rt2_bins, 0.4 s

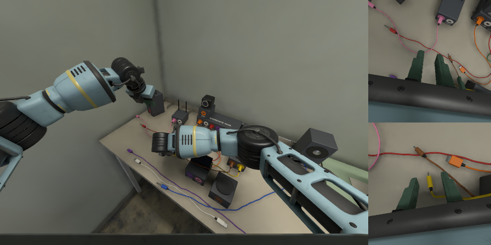R 528 46 66, 54 -19 -82, -33 -95 0, 42. L 632 165 274, 46 -15 -88, -30 -95 0, 21. Base. Head 0 40. Camera 113 0 591, 76 0 -64, 0 -100 0

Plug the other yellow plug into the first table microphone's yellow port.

0 128 131 110 128 128 126 194 128 128 128 128 128 128 206 128 128 128 128 128
